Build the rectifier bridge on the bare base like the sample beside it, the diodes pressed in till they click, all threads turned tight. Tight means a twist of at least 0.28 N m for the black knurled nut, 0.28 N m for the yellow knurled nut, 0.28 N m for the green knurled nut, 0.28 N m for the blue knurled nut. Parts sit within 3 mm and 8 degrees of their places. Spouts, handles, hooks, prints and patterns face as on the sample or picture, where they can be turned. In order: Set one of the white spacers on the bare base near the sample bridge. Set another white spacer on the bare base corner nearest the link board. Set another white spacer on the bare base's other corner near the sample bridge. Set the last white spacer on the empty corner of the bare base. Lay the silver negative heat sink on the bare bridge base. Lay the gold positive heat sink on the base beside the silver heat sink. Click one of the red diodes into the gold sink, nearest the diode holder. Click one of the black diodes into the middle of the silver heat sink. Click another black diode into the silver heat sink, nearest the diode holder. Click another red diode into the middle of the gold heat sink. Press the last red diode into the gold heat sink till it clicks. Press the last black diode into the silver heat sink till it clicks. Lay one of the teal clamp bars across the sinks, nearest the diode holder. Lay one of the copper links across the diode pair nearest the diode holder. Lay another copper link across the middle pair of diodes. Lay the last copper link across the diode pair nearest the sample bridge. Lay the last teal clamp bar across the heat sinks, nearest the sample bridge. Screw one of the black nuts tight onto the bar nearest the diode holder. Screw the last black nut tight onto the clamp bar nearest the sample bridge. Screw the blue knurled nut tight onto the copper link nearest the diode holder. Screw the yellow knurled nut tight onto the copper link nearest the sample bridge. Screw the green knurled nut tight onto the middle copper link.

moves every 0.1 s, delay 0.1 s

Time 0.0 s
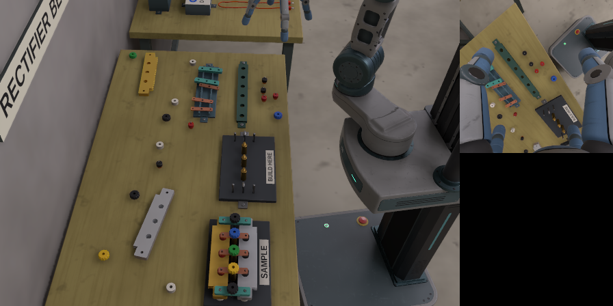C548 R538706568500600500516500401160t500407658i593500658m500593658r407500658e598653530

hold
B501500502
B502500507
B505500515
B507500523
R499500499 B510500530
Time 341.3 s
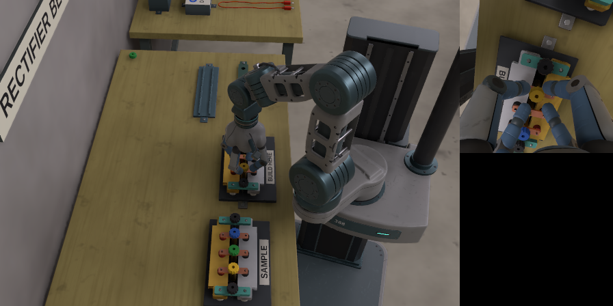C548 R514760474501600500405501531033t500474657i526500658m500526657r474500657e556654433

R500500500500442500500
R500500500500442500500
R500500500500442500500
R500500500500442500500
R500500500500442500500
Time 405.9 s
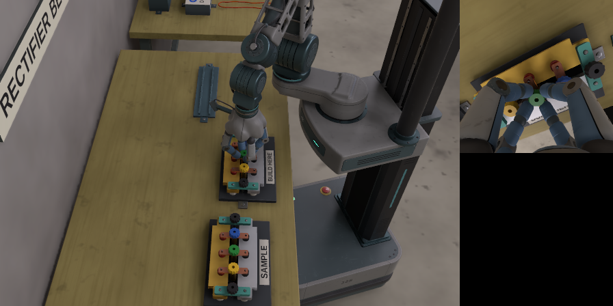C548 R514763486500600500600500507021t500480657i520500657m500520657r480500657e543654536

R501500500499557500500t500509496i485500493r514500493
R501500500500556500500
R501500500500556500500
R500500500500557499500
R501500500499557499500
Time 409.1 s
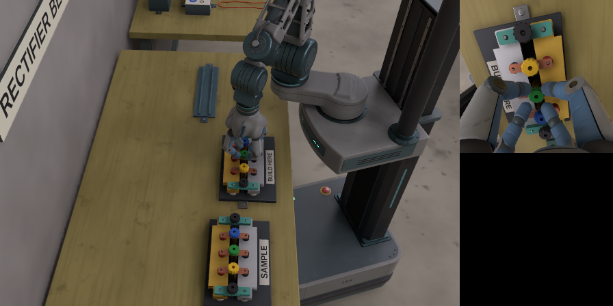C548 R514760487499600501433499574030t500475657i525500657m500525657r476500657e545653537

R500499500500443500500m500501500
R500500500500441500500r499500500
R500500500501441500500
R500500500501441500500
R500500500500441500500
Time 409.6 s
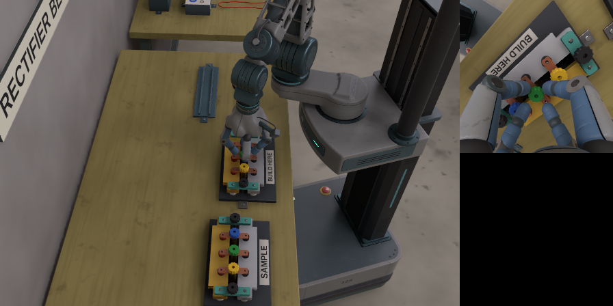C548 R514760487499600500403499476033t500474657i526500657m500526657r474500657e545653537

R500500500500440500500
R500500500500440500500
R500500500501441500500
R500500500501441500500
R500500500500441500500
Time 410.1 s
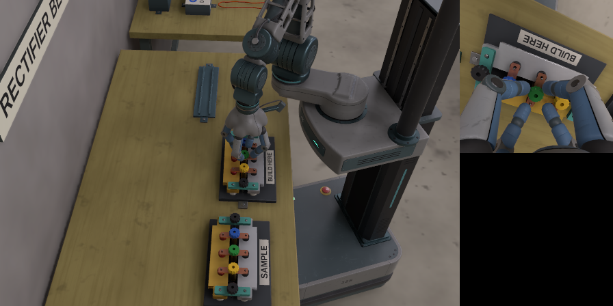C548 R514760487500600500478500402033t500474657i526500657m500526657r474500657e544653538

R500500500500441500500
R500500500500441501500
R500500500500441501500
R500500500500441500500
R500500500501441500500
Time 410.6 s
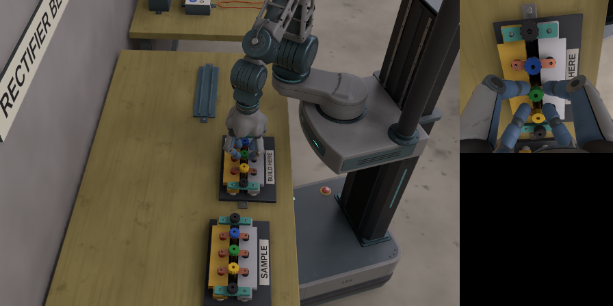C548 R514760486500600499578500437033t500474657i526500657m500526657r474500657e544653538

R500500500501441500500
R500500500500441500500
R500502500500443500500
R500504500500449500500
R500505500500462500500
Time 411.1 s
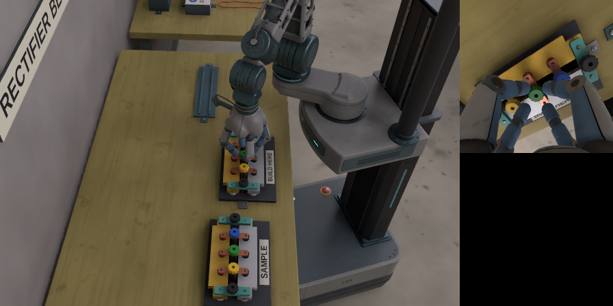C548 R514761487501600500592499538033t500474657i526500657m500526657r474500657e543653537

R500506500500475501500
R500504500500487501500
R500501500500496500500
hold
hold
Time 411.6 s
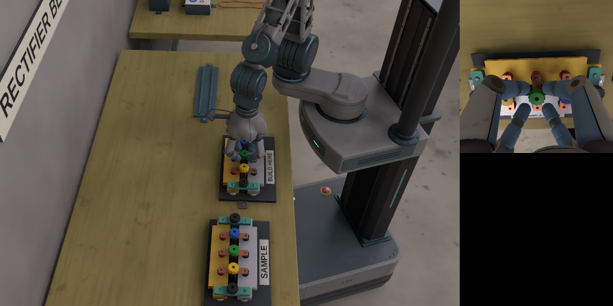C548 R514762486500600501575500566033t500474657i526500657m500526657r474500657e543654536

R500501501t500504500i495500500m500496500r505500500
R500502501
Rt500504500i495500500m500496500r505500500
Rt500504500i495500500m500496500r505500500
Rt500502500i495500500m500496500r505500500
R500500500500501500500t500499500i500500499m500496500r500500499
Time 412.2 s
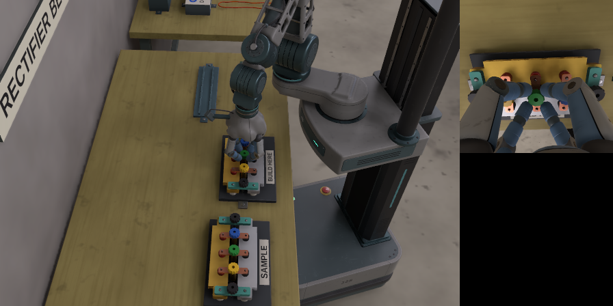C548 R514763487500600500575500566024t500478657i521500658m500521657r479500658e543654536

R500500500500508500500t500506497i490500495m500492496r510500495
R500501500500517500500t500518491i472500484m500475485r527500484
R500500500500531500500t500528483i459500471m500462472r541500471
R500500500500544500500t500530481i456500466m500459467r544500466
R500500500499552500500t500529481
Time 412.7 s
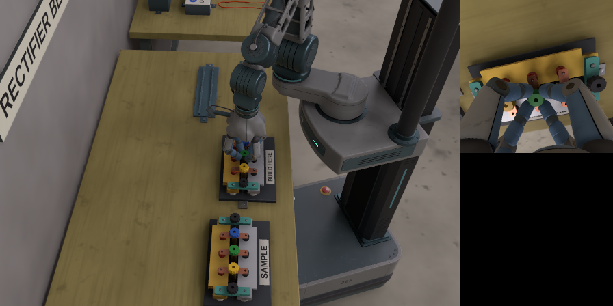C548 R514763487500600500593500536019t500480656i519500657m500518656r481500657e543654536

R500499500499555500500
R500499500500557500500t500528482e500501503
R500499500500557500500
R500499501500557500500
R500499500500557500500
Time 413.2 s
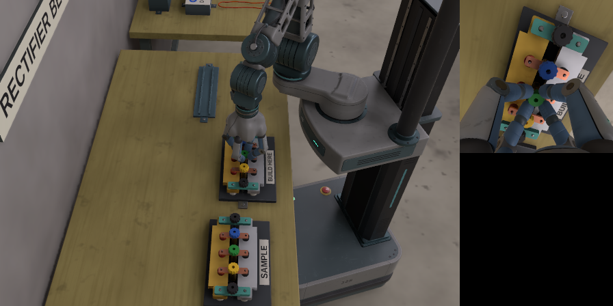C548 R514763487500600499578500438019t500481656i519500657m500518656r481500657e543654536

R500499501500557500500
R500499501499557500500
R500499501500557500500
R500499501500557500500
R500500501500557500500
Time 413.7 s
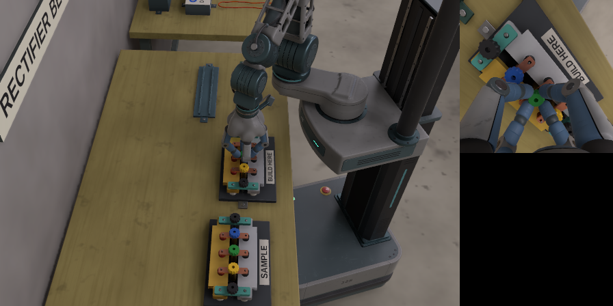C548 R514763486499600500484500401019t500481656i519500657m500518656r481500657e543653536

R500499501499557500500
R501499501499557500500
R501500501500557500500
R501500501500557499500
R501499501500556499500
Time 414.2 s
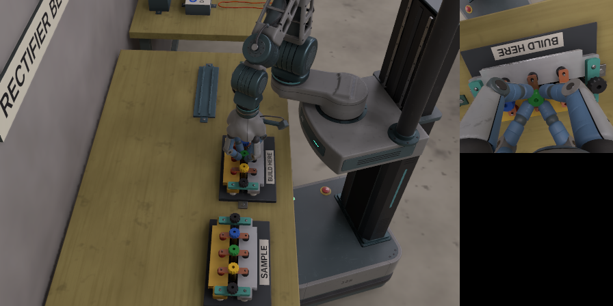C548 R514763486499600500406499467019t500481656i519500657m500518656r481500657e544653535

R501499501500554500500e499501502
R501500500500550500500
R501500501499537500500
R501499500500524500500
R501499500500512500500
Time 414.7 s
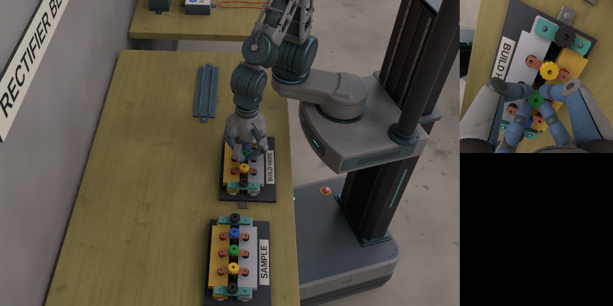C548 R514763487499600500413499548019t500481656i519500657m500518656r481500657e543653535

R501500500500504500500
hold
hold
R501499500500508500500
R501499500500517500500
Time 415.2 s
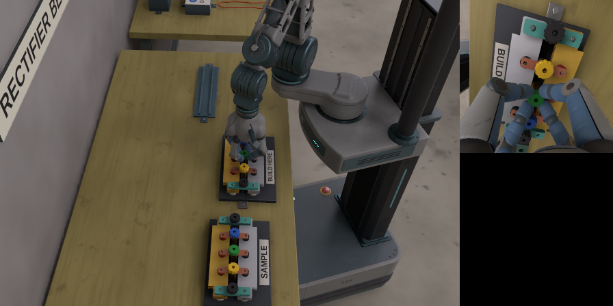C548 R514763487499600501417499555019t500481656i519500657m500518656r481500657e543653535

R501500500500531500500
R501499500500540500500
R501499500499535500500
R501499500499524500500
R501499500500513500500
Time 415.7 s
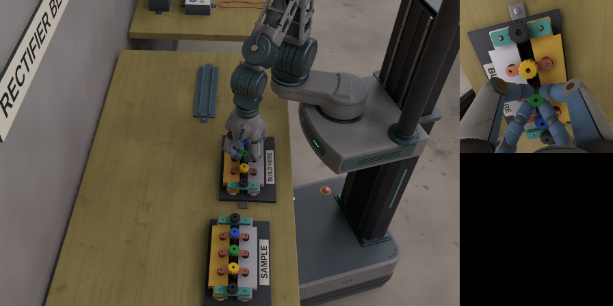C548 R514763487499600500457499590019t500481656i519500657m500518656r481500657e544653535

hold
hold
R501499500500509500500
R501499500500517500500
R501499500500520500500
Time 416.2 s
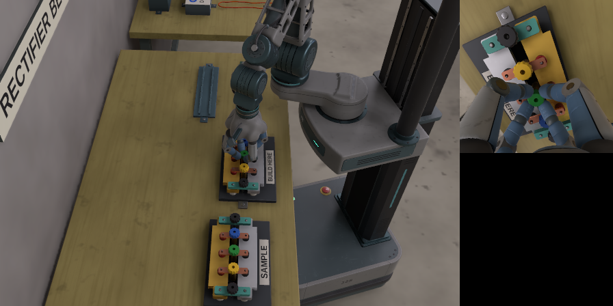C548 R514763487499600501470499595019t500480656i519500657m500518656r481500657e544653534

R501499500499519500500
R500500500499513500500
hold
hold
R500499500500507500500
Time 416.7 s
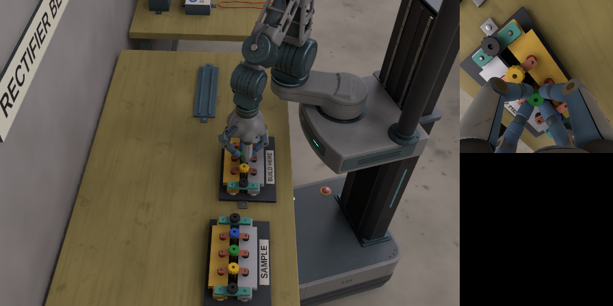C548 R514763487499600500489500599019t500480656i519500657m500518656r481500657e544653535

R500499500500513500500
R500500500500516500500
R500499500500515500500
R500499500500510500500t500527483i457499466m500459467r543499466
hold
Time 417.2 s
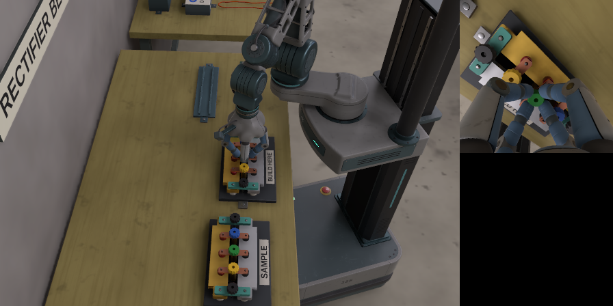C548 R514763487499600501508499600019t500480656i519500657m500518656r481500657e544653534

hold
Ri457499466r543499466
Ri457499465r543499465
Ri457499465r543499465
Ri457499465r543499465
Ri457499466r543499466
Ri457499466r543499466
Ri457499466r543499466
Ri457499466r543499466
R500498500t500514493i475499486m500477486r525499486
R500496500t500499500i501500500m500499500r501500500
R500494500t500499500i501500500m500501500r499500500
R500492500
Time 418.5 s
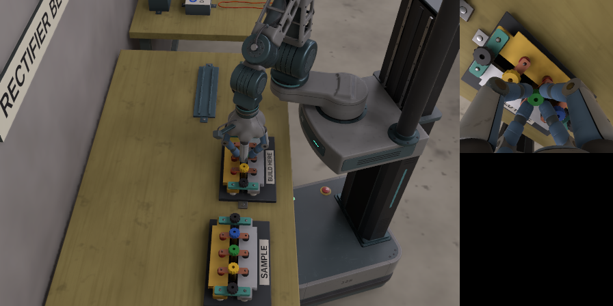C548 R514763487499600501510499600023t500478657i521500658m500520657r479500658e544653535

R500489500
R500487500500501499500t500501499
R501487500t500500501i502500500m500502500r498500500
R500490500t500499501m500503501
R500494500t500498501
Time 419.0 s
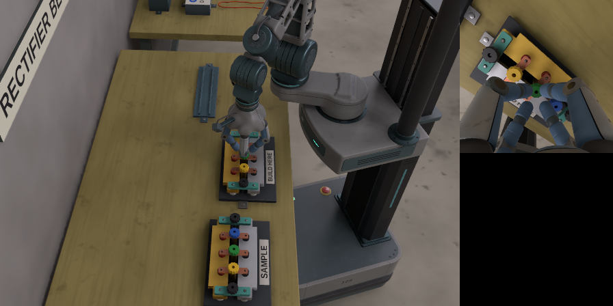C548 R514756487500600500511500599023t500479657i522500657m500521657r478500657e546652538

hold
Ri501500500r499500500
Rm500501500
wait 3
R500501500
hold
hold
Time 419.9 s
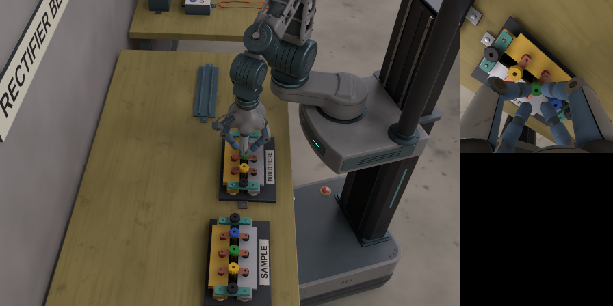C548 R514756487500600501511499599027t500477657i523500657m500523657r477500657e546652538

hold
R500496500t500487500i512500500m500513500r488500500
R500491500t500478500i521500500m500522500r479500500
R500485500i519500500m500519500r481500500
R500478500t500490500r488500500
R500470500
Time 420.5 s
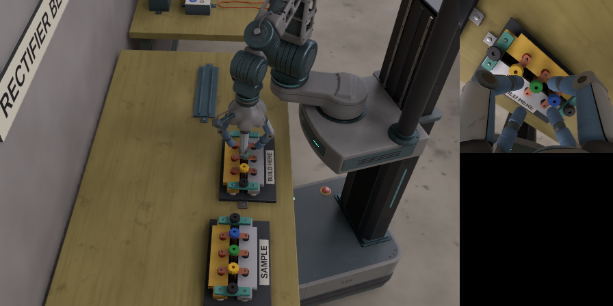C548 R514751487500600500511500599066t500457657i541500658m500542658r459500658e548652542

R500466500
R500469500500500500500
R500475500
R500482500
R500489500
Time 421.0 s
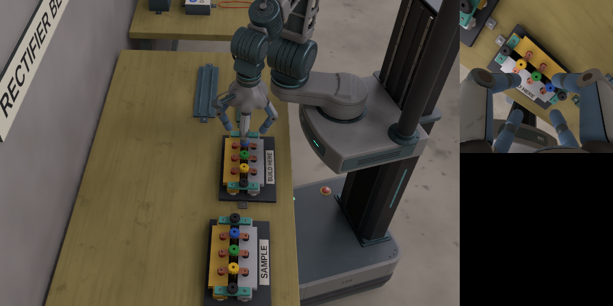C548 R514735487500600500511500599069t500456657i544500658m500544658r456500658e552653546

R500495500
hold
R500500500
hold
hold
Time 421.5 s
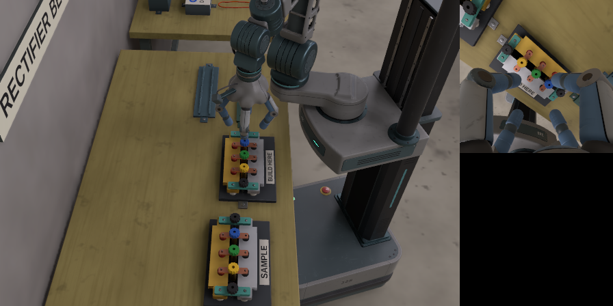C548 R514733487500600500511500599069t500456657i544500658m500544658r456500658e552653547

hold
hold
hold
hold
hold
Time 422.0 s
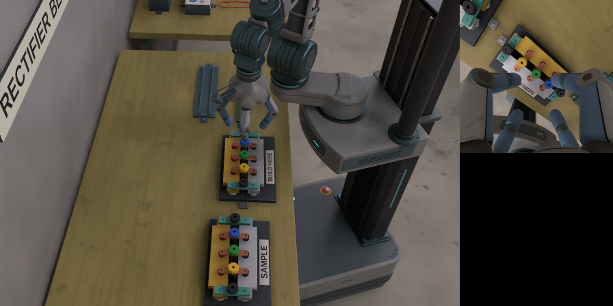C548 R514733487500600500511500599069t500456657i544500658m500544658r456500658e552653547

done
